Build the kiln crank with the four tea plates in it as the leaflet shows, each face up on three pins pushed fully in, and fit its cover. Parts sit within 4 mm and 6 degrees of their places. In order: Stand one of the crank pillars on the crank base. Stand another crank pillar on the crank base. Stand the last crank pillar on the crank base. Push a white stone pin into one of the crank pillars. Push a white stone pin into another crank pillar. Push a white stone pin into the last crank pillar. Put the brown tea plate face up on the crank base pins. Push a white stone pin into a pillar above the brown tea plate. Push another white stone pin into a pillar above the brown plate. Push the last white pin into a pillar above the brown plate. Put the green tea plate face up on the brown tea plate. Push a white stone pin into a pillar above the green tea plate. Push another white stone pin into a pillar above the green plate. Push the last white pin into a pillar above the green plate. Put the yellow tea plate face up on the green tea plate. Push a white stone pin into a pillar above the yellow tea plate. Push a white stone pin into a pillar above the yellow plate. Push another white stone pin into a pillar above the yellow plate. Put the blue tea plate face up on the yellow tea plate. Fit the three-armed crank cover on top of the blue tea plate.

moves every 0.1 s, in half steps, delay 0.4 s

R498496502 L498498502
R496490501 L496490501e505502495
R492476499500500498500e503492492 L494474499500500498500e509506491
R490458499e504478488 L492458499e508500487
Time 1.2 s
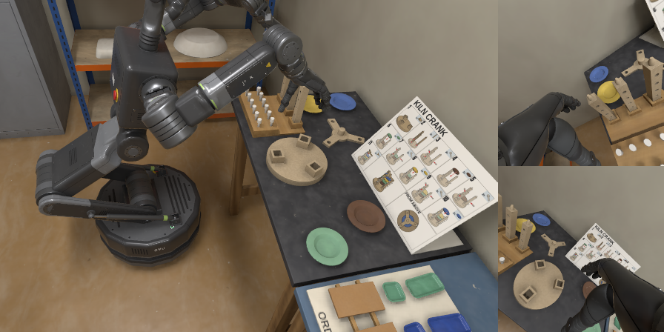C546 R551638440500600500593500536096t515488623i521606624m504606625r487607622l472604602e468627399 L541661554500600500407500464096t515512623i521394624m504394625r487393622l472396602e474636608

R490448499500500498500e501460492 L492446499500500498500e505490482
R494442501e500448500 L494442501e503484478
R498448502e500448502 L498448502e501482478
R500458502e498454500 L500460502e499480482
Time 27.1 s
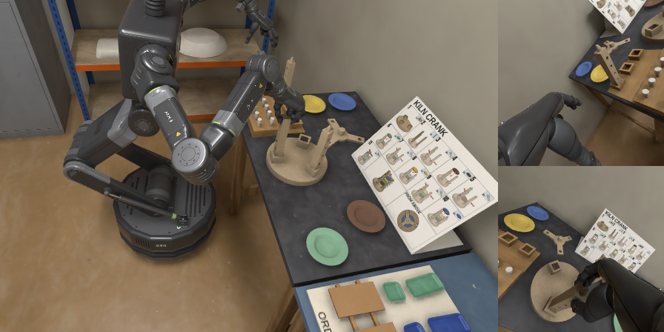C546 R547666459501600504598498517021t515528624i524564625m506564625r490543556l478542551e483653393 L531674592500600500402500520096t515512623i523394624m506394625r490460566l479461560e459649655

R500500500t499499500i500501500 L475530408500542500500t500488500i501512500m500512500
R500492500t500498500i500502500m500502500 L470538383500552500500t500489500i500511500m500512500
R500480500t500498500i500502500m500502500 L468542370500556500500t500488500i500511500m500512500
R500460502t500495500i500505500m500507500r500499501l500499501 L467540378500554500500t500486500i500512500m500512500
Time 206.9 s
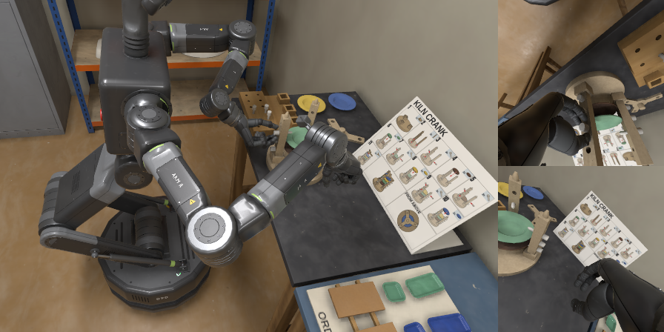C546 R574668398500600500588500548020t515529624i524564626m506564626r490541566l478539559e499642336 L539680458599501514497403525020t514471624i524436625m506435625r490460562l478460555e508638527

L464488570475476508500l501500502
L472490595466466511500
L486496613458460514500e460516613
L501500619453456516500e441514627
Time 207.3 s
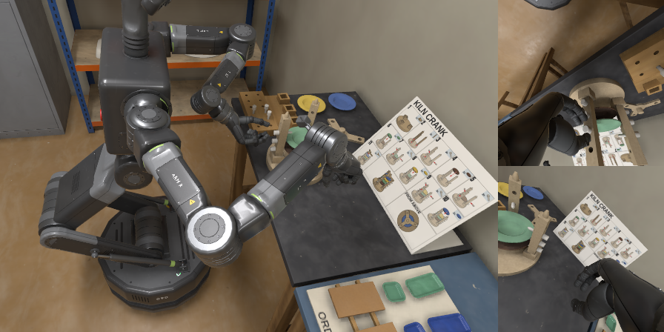C546 R574668398500600500588500548020t515529624i524564626m506564626r490541566l478539559e499642336 L531679460598503518498404530020t514471624i524436625m506435625r490460565l478461558e508641526

L515502621451452517500
L527506619449448519500
L542510617445448518500
L553512613445448516500
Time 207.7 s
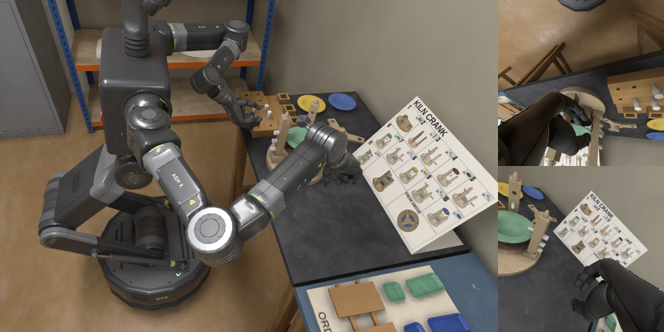C546 R574667398500600500588500548020t515529624i524564626m506564626r490541566l478539559e499642336 L527679482590521539496416554020t514471624i524436625m506435625r490460566l479461559e503645545

L565516610445446518500
L574518604445448518500
L585522599445448516500
L592524590447450517500e490512503
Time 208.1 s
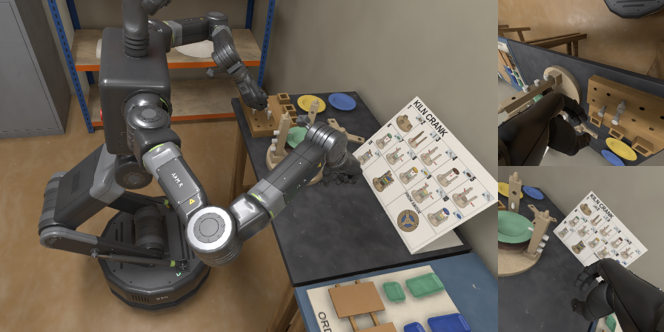C546 R574667398500600500588500548020t515529624i524564626m506564626r490541566l478539559e498642335 L533682509565552555480442579020t514471624i524436625m506435625r490460566l479461559e483651572

L600526581449450517500e514512488
L605528572451454515500e536516473
L605532557456458514500e552518459
L603528545460462512500e562510446
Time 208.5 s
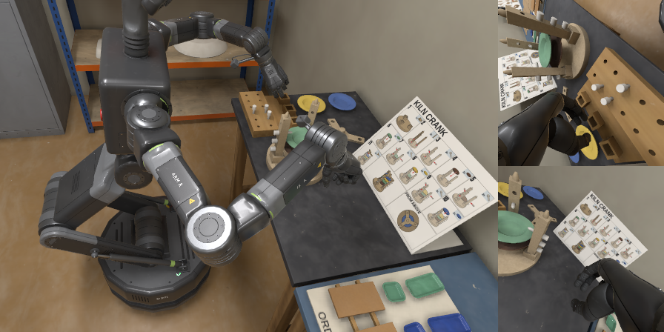C546 R574667398500600500588500548020t515529624i524564626m506564626r490541566l478539559e498642335 L550688531534581547452472583020t514471624i524436625m506435625r490460566l479461559e470655581

L592526533466468509500
L579522523475474506500
L568518516481480505500
L551512509485486504500
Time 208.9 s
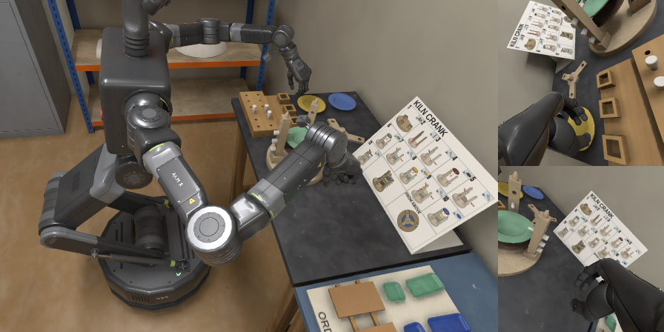C546 R574668398500600500588500548020t515529624i524564626m506564626r490541566l478539559e498642335 L572696545510597522428492569020t514471624i524436625m506435625r490460566l479461559e477658576

L530508504492492503500
L514502500
L502498498
L498496498500500498500
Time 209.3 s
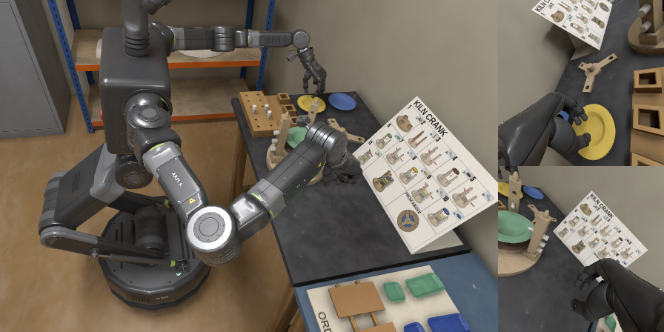C546 R574668398500600500588500548020t515529624i524564626m506564626r490541566l478539559e498642335 L588701550501600503416499554020t514471624i524436625m506435625r490460566l479461559e490658562

hold
hold
hold
hold
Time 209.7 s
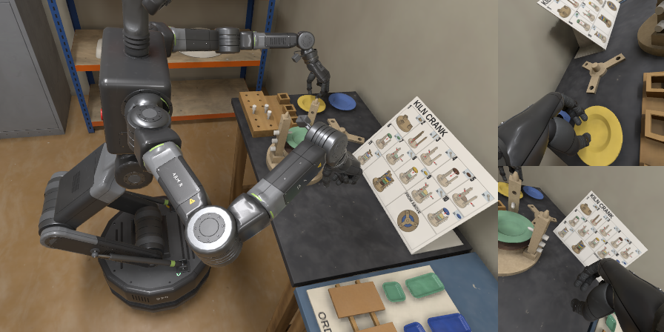C546 R574668398500600500588500548020t515529624i524564626m506564626r490541566l478539559e498642335 L591702550500600500415500552020t514471624i524436625m506435625r490460566l479461559e495656556

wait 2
Li500498500
Lt500511502i501485501m500493501r500500503
Lt499532500i500463497m500478500r500498517l501502508
Lt499549492i499448488m499454494r497469545l498490533
Lt499549484i497456484m498445483r494428542l493453544
Lt501533484i497475488m498461485r497415517l489418517
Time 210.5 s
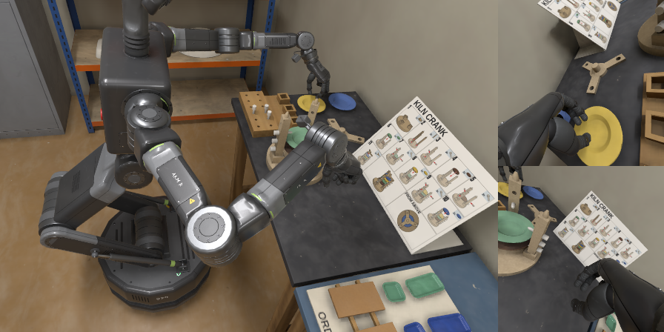C546 R574668398500600500588500548020t515529624i524564626m506564626r490541566l478539559e498642335 L591702549500600500415500552021t514471624i524435625m506435625r490460566l479461559e495656556

Lt501517487i498487491r501441494l492427490
Lt501507493m500493495l497463482
Lm500496497r502493495l501491491
L496500501t501496504i500504504m500504504r500504504l503503503
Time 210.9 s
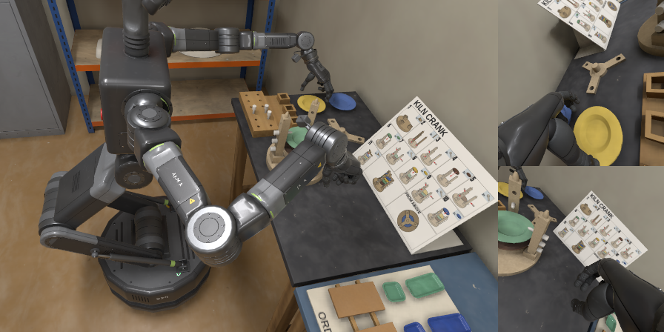C546 R574668398500600500588500548020t515529624i524564626m506564626r490541566l478539559e498642335 L591702549500600500415500552096t514519620i523384616m505391620r486430612l477449595e495656556

L496508501i500504504m500505504r500505504
L496520501t500496504i500505504m500505504r500505504
L495534503t500496503i500505503m500504503r500503502l500499499
L495542503502500500500
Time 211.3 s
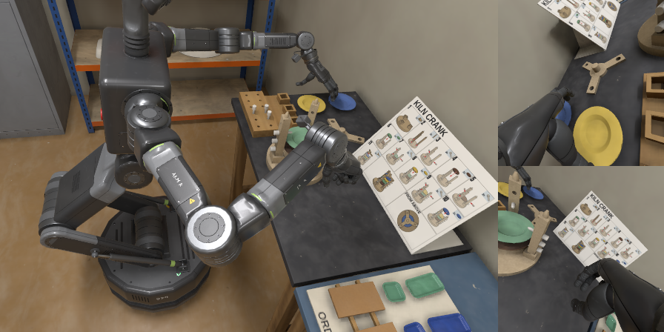C546 R574668398500600500588500548020t515529624i524564626m506564626r490541566l478539559e498642335 L591702549500600500415500552096t515536607i521371607m504370609r487371606l469379588e495656556

L496542501t500500499i500501501m500501500
L496534501i500498499m500501500
L496524501t500500501i500498499
L498512500t500497502i500501500m500501501
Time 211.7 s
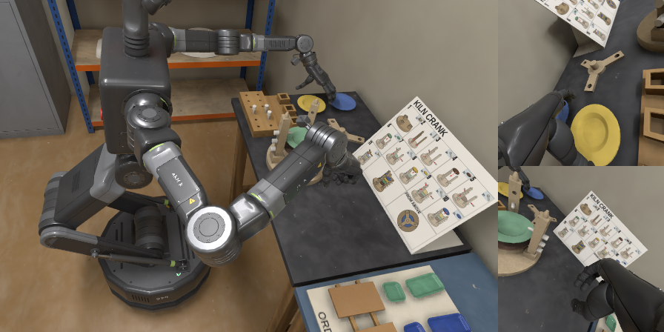C546 R574668398500600500588500548020t515529624i524564626m506564626r490541566l478539559e498642335 L591706550500600500415500552096t515531612i521377612m504376614r487376610l472383592e495658556

Lt500495503i500503501m500502501
Li500503502
Lt500497502
hold
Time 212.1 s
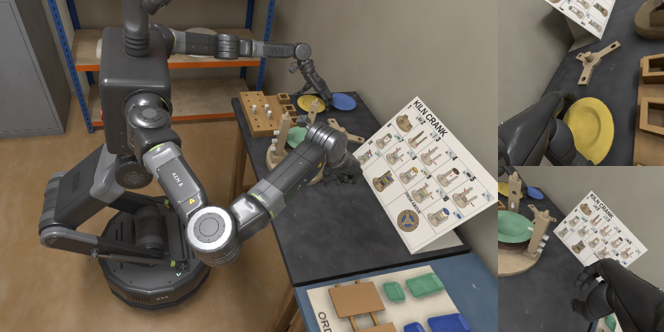C546 R574668398500600500588500548020t515529624i524564626m506564626r490541566l478539559e498642335 L590714550500600501415500552096t515531612i521377613m504378615r487377611l472382591e495662554

Lt500503499i500500501m500501502r500503502l500504503
L498500502498500500500t500498502i500506505m500507506r500508506l500509507
L498502502t500491505i500511507m500510507r500511508l500505505
Lt500490506i500506504m500505503r500507505l500504503
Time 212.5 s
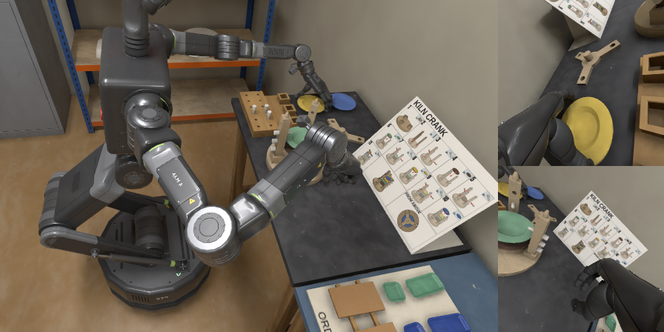C546 R574668398500600500588500548020t515529624i524564626m506564626r490541566l478539559e498642335 L591715550500600501415500552096t515525615i521380614m504380616r487377611l472382591e495662554

Lt500495503i500501500m500502501r500505503l500502501
Lt500498499i500503501m500500499r500504502
Lt501495501i500507503m500503500
Lt501491503i499509504m500504501l499498499
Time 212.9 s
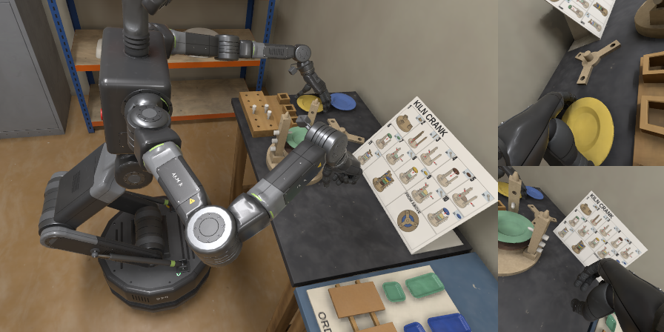C546 R574668398500600500588500548020t515529624i524564626m506564626r490541566l478539559e498642335 L591715550500600500415500552096t515523617i521385619m504387622r487386618l472391599e495662553

Lt500491503
Lt499490503i499511504m500505502r500502501l499499500
Lm500506502
Lt498493502r500503501
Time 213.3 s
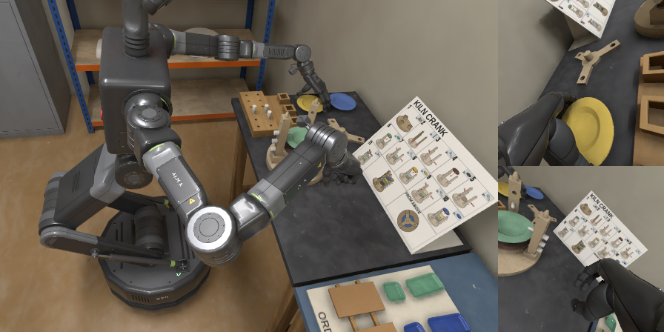C546 R574668398500600500588500548020t515529624i524564626m506564626r490541566l478539559e498642335 L591715550500600500415500552096t516521618i521385619m504387621r488391620l473396602e496662553

L498498502
L496490501
L496478499
L499458496
L502438488
L504418472500498500500
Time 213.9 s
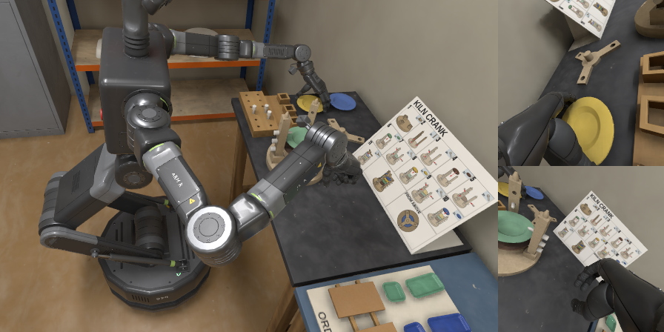C546 R574668398500600500588500548020t515529624i524564626m506564626r490541566l478539559e498642335 L591715550500600500415500552096t516519619i521385619m504387622r487392621l472395602e495662553

L506408456500496500500e507460505
L509398439500496500500
L509394426500494500500t497493501i500512504
L504396418498494500500
